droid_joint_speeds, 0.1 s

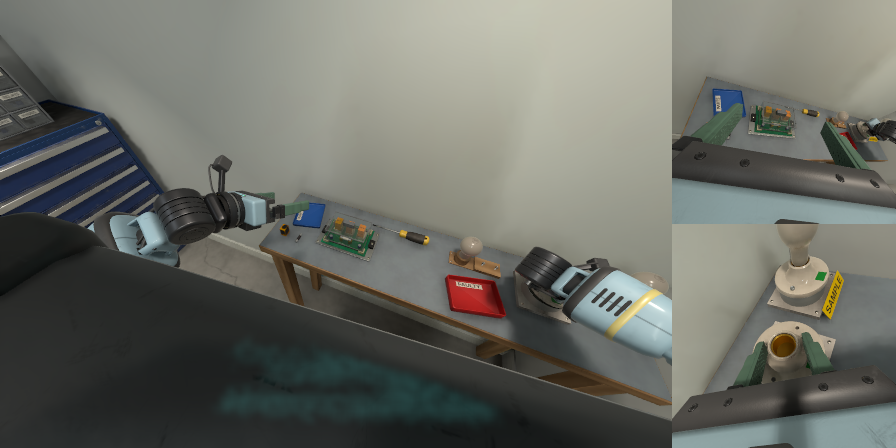R joints 63 49 -83 85 -159 85 113, 519 -472 79, 35 -67 -65, -89 -45 -1, 49. L joints 9 56 -8 140 38 -52 -136, 419 246 281, 80 -39 -44, -30 -91 27, 110. Torso joints 519. Base. Camera 83 22 640, 63 19 -75, 29 -96 0

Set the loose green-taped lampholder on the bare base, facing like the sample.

[0.23, -0.07, -0.49, -0.01, -0.10, 0.08, 0.33, 0.64, 0.01, 0.00, 0.01, 0.01, 0.00, -0.01, 0.01, 0.00, -0.003, 0.000, 0.000, 0.00]
